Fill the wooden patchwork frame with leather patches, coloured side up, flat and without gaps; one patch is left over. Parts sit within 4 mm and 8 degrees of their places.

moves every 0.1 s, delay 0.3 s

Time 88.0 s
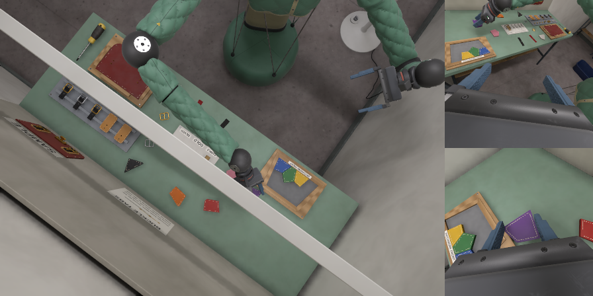C586 R535795223532566432410499456062e436722352 L617742316417554484477493597110e717816368

R550501507500513500500e548508476
R548504507500512500500e550509477
R541510506499510500500e546513480
R533517505500507500500e540518483
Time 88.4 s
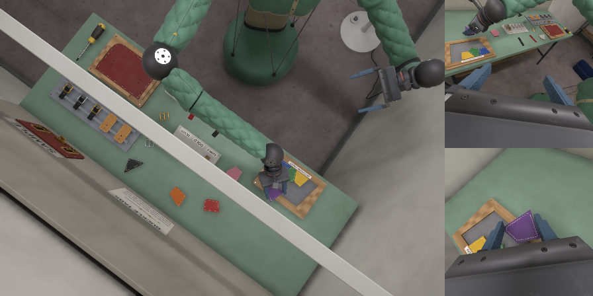C586 R560795226517566427403500477062e452723342 L617742316417554484477493597110e717816368

R521519504500504500500e528519488
R511514502e517515493
R504508502
hold
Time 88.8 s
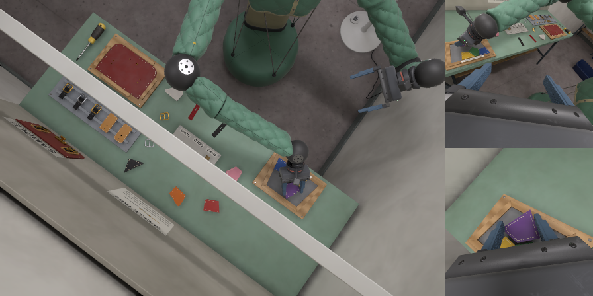C586 R576801227507567426400500490062e469726335 L617742316417554484477493597110e717816368

hold
hold
hold
hold
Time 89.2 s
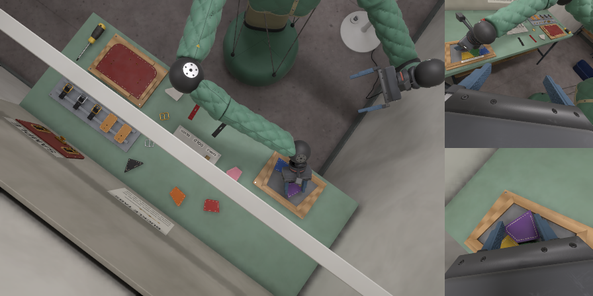C586 R578804228507566425400500491062e472729333 L617742316417554484477493597110e717816368

R498499501
hold
R498499502
hold
hold
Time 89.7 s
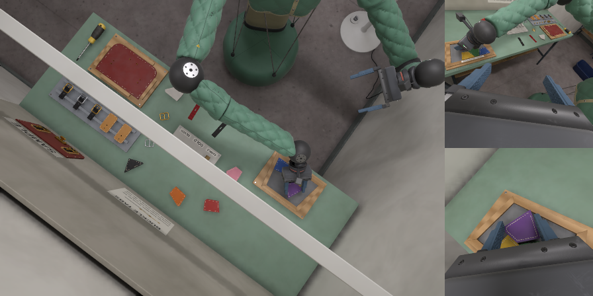C586 R578804228507566425400500491062e472729333 L617742316417554484477493597110e717816368

hold
R499501501
R499504501
R499505501
R500505501
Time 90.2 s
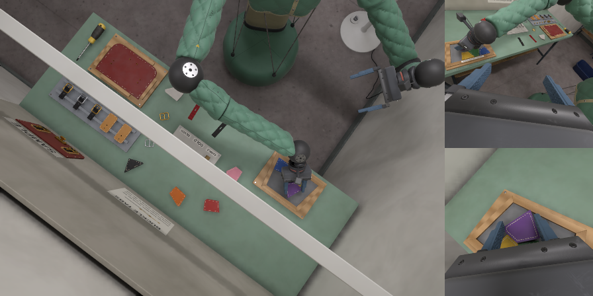C586 R578804228507566425400500491062e471729333 L617742316417554484477493597110e717816368

R500507501
R500508502
hold
R500501503
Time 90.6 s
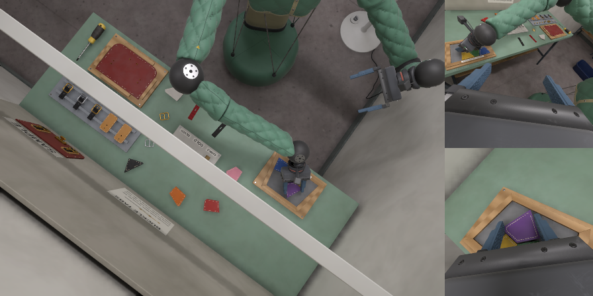C586 R578807228507566425400500491062e472731333 L617742316417554484477493597110e717816368

R500499502
R500499502500500500510
R500499501500500500506
hold
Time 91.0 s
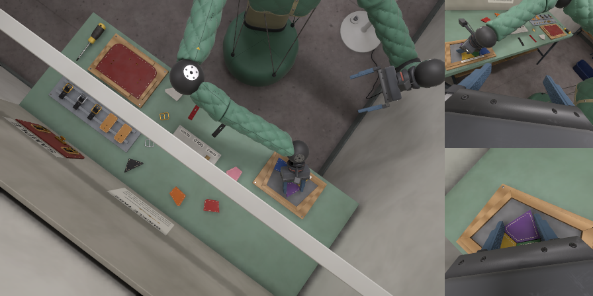C586 R578809228507566425400500491062e472733333 L617742316417554484477493597110e717816368

hold
hold
hold
hold
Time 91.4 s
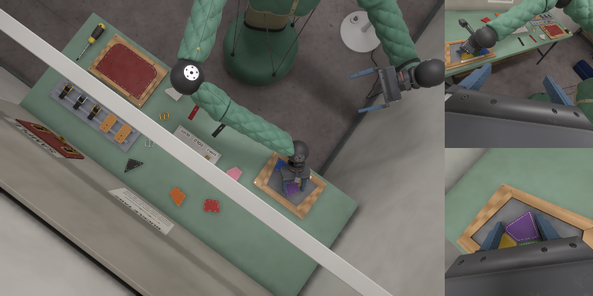C586 R578810228507566425400500491068e472733333 L617742316417554484477493597110e717816368

R498489501
R497479501500500500504e503491500
R491469501500499500500e496485503
R482465500500498500500e486484507
R466470498500497500500e475490510
R455480498500495500500e467494513
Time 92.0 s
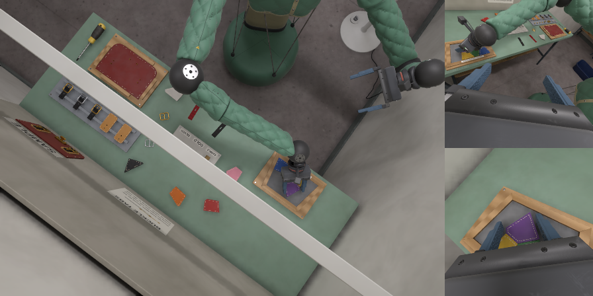C586 R578806228507566425400500491068e471730333 L617742316417554484477493597110e717816368

R448490497500495499500e463500515
R446496497500495499500e464501516
R446499497500494500500e465503517
R446498497500494500500e466503518
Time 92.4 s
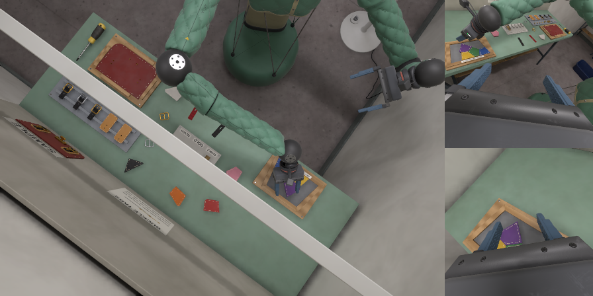C586 R566795227510566426401500486072e460723339 L617742316417554484477493597110e717816368

R446498497500494500500e468504518
R445498497500494500500e470504518
R446499497500494500500e473502518
R447499497500495500500e476503517
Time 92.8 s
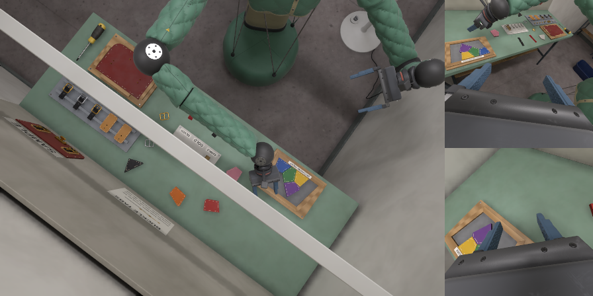C586 R544794226517566427402500478072e443722347 L617742316417554484477493597110e717816368

R446499497500495500500e477504517
R445499498500494500500e479503516
R446498498499494500500e481504515
R446498497499494500500e482508514
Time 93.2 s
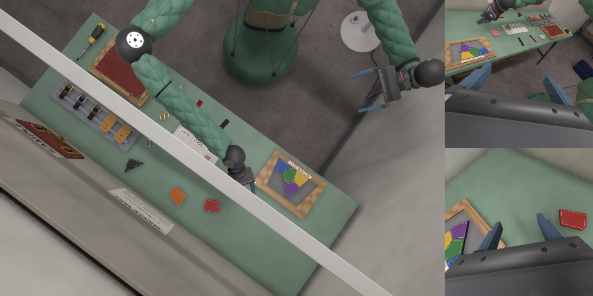C586 R524794224522566428404500471072e429722357 L617742316417554484477493597110e717816368

R446499497500494500500
R446498497500495500500
R446499498500495500500
R447500498500494500500
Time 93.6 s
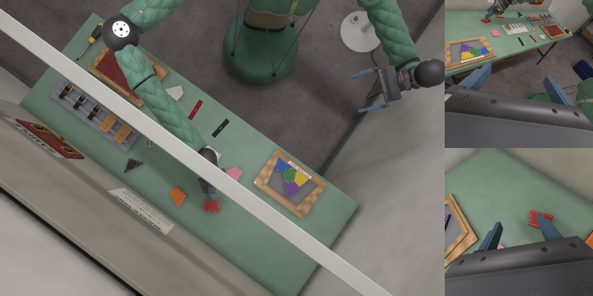C586 R498794223529566430408500462072e419723366 L617742316417554484477493597110e717816368

R446506498500494500500
R450512498500495500500
R461520498500496500500
R472525499
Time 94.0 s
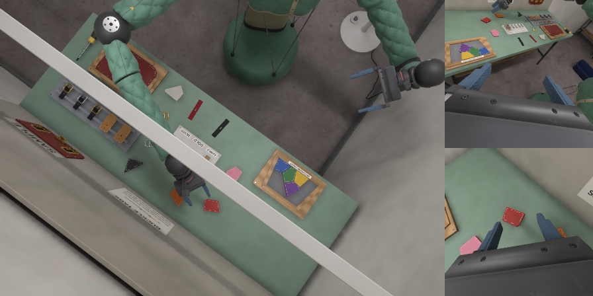C586 R476794221534566433411500455072e410731373 L617742316417554484477493597110e717816369

R483525500
R491518500499500500500
R497509501e505509494
hold
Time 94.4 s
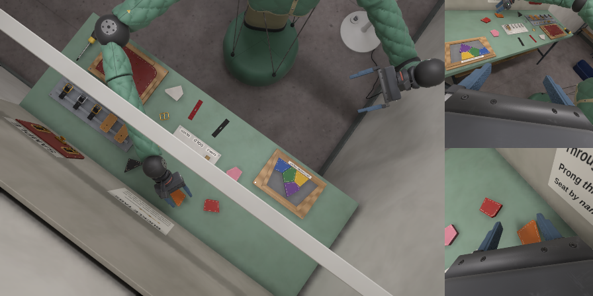C586 R458802220538566435414500450072e406743377 L617742316417554484477493597110e717816369

hold
hold
hold
hold
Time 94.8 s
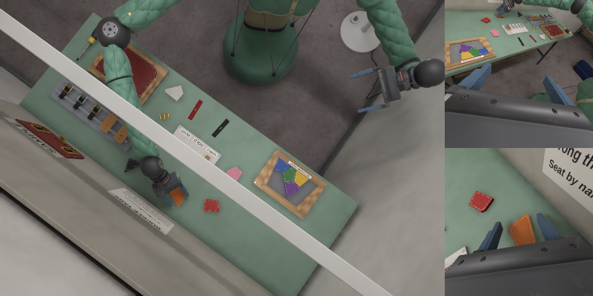C586 R456808220538565435414500450072e405746377 L617742316417554484477493597110e717817368

R501498501
R502498501
hold
hold
hold
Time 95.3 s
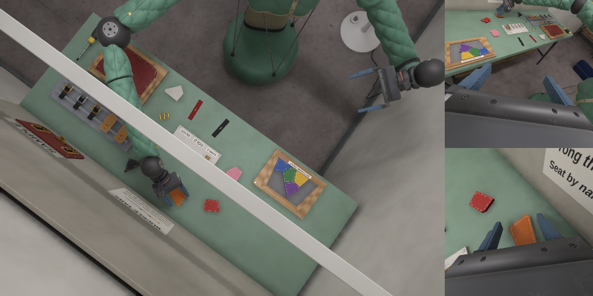C586 R456808220538565435414500450072e405746377 L617742316417554484477493597110e717816368

R502505499500499500497
R503511497
R503510497
R501503499
hold
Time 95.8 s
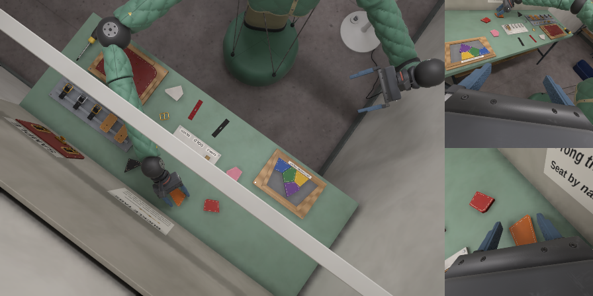C586 R457808220539566435414500449072e406746377 L617742316417554484477493597110e717816368

R500498502500500500493
hold
R501499501
R501499501500500500495
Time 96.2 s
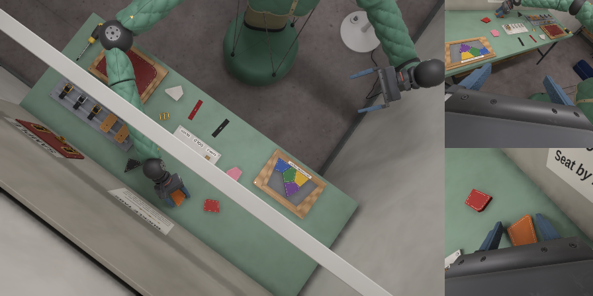C586 R457812219539566435414500449069e407748376 L617742316417554484477493597110e717816368

hold
R500498501500500500491
hold
hold
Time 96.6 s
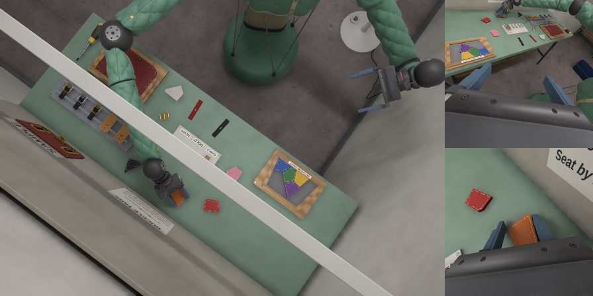C586 R457812219539566435414500449057e407748375 L617742316417554484477493597110e717816368

hold
R501489501500500500492
R502479501
R506467501499503501500
R512462501500506501500
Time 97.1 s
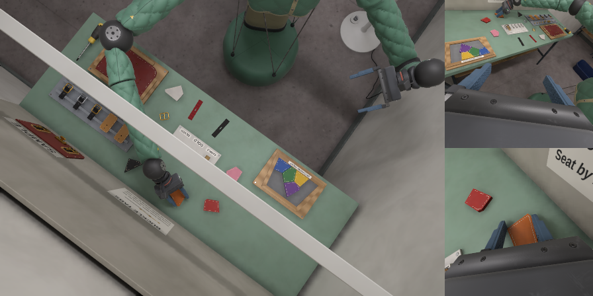C586 R457812219539566435414501449053e407748375 L617742316417554484477493597110e717816368

R524465501500509500500
R534474500500513500500
R538485500500515500500
R538491500500515500500e524476478
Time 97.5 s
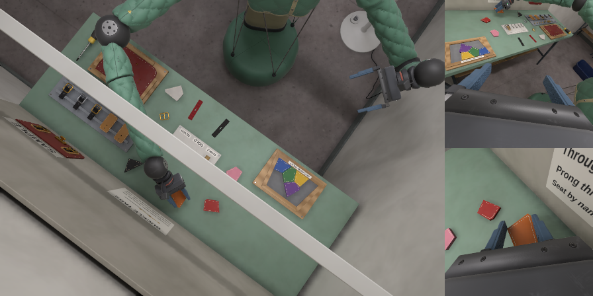C586 R461799218535566433411500454053e407741376 L617742316417554484477493597110e717816368

R538498500500516500500e520503478
R540499500500517500500e521516475
R542499500500519500500e527511472
R547498500500520500500e534504469
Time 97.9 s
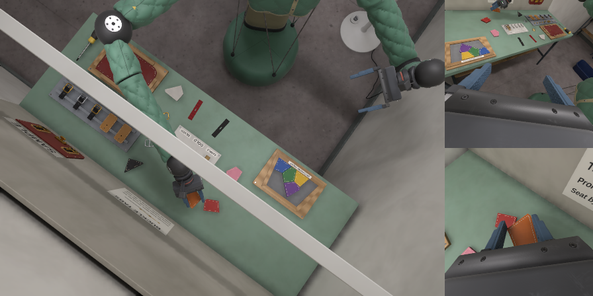C586 R477794218520566427404500473053e413725371 L617742316417554485477493597110e717816368

R547498500500520500500e539502467
R547498500499519500500e543505465
R547498500499519500500e547503465
R545499501500519500500e551504465
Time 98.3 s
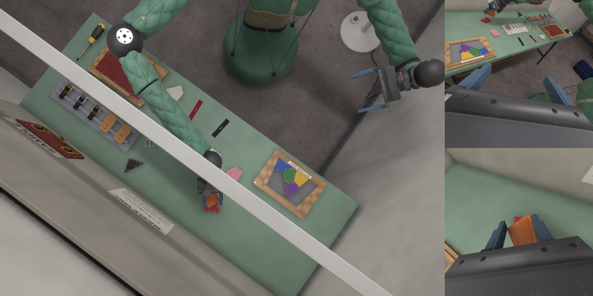C586 R495794217500566425400500499053e422728362 L617742316417554484477493597110e717816368

R547498501500520500500e557503465
R546499501500519500500e558505468
R546498501500519500500e561506470
R546498502500520500500e564508472
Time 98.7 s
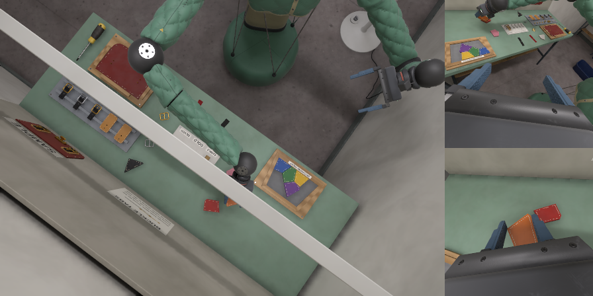C586 R515794217479566427404500527053e439727349 L617742316417554484477493597110e717816368

R546497502500519500500e567509474
R545498501500519500500
R547499501500519500500
R547499502500519500500
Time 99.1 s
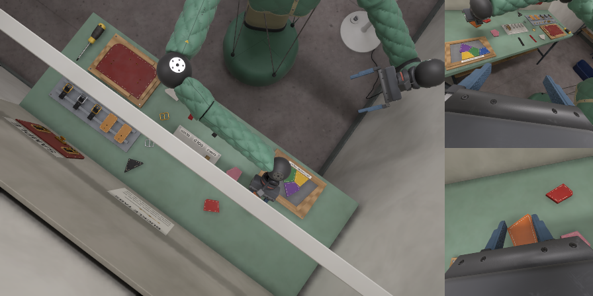C586 R534794217460566436415500553053e462727337 L617742316417554484477493597110e717816368

R547498502499519500500e580512488
R548501502499519500500e586515492
R547505502500518500500
R540513502500514500500
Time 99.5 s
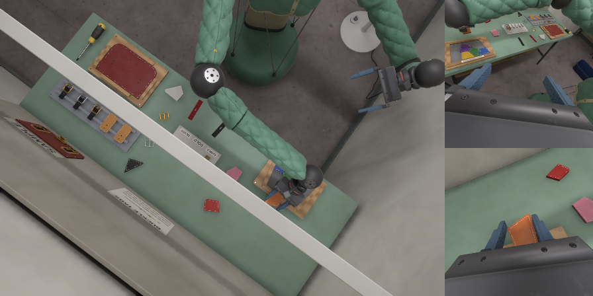C586 R554794216444566450433500574053e489731329 L617742316417554484477493597110e717816368

R531518502499510500500
R519519502499506500500
R509514501
R503508501
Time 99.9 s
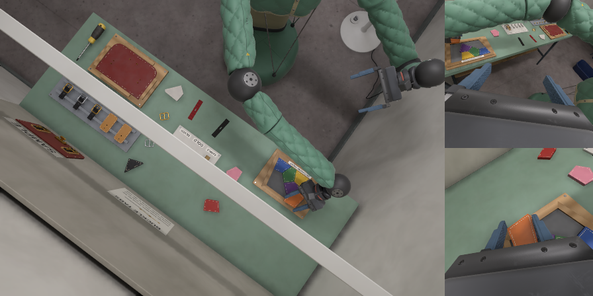C586 R571797216435566463450499587053e520737327 L617742316417554484477493597110e717816368

hold
hold
hold
R499501502
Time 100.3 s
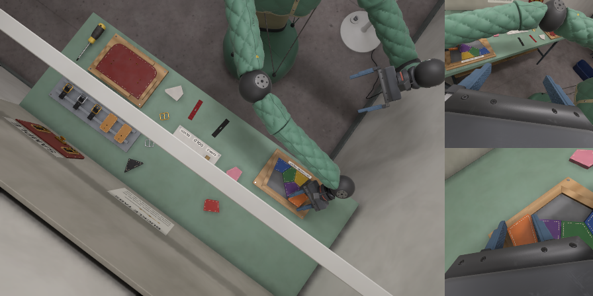C586 R577804216432566466455500589053e530743328 L617742316417554484477493597110e717816367

R499505502
R499506501
R499505501
R499504502
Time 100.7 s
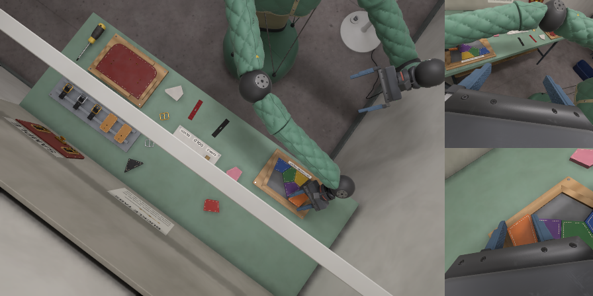C586 R577805216433566466455500589053e530743328 L617742316417554484477493597110e717816368

R498503502
R498501503
hold
hold
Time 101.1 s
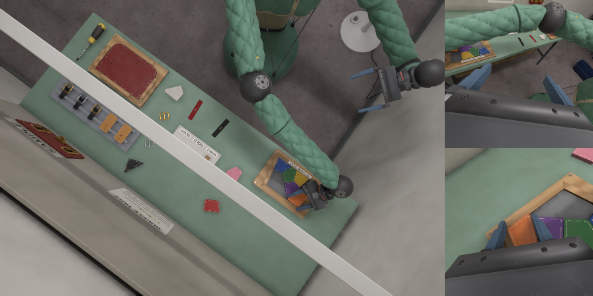C586 R577808216433566466455500589053e530745328 L617742316417554484477493597110e717816368

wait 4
R499499502500500500510
R499498502500500500507
R499498502
hold
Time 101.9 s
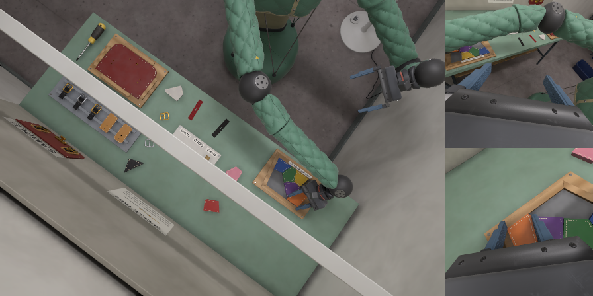C586 R577808216433566466455500589053e530745328 L617742316417554484477493597110e717816368

hold
hold
R499489502500500500527
R497479502
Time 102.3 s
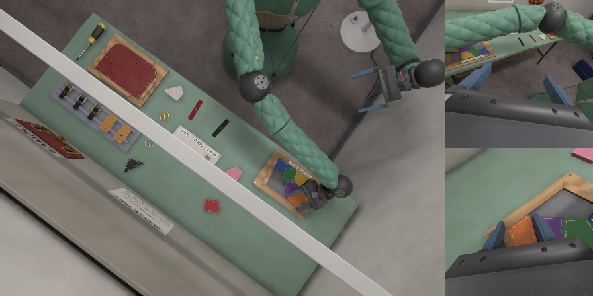C586 R577808217433566466455500589060e530745328 L617742316417554484477493597110e717816368

R492468503500499500500
R484463505500498500500
R470467509500496500500
R457478512500495500500
